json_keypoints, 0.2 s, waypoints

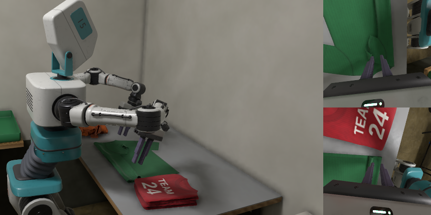R 347 -229 93, -35 0 -94, -94 0 35, 23. L 419 114 96, -31 0 -95, -95 0 31, 23. Base. Camera -269 -1450 725, 49 83 -27, 87 -49 8
{"right": {"points": [389.8, -229.5, 205.3, 367.7, -229.0, 85.4, 327.3, -229.1, 100.6]}, "left": {"points": [455.8, 113.9, 209.8, 398.1, 114.2, 102.3, 439.4, 114.2, 88.9]}, "base": [0.0, 0.0, 0.000]}

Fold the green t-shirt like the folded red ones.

{"right": {"points": [368.9, -229.0, 194.8, 346.4, -228.9, 75.6, 312.3, -228.7, 87.5]}, "left": {"points": [437.6, 109.1, 198.2, 385.1, 109.1, 88.8, 418.9, 109.1, 78.3]}, "base": [-0.1, 0.0, 0.000]}
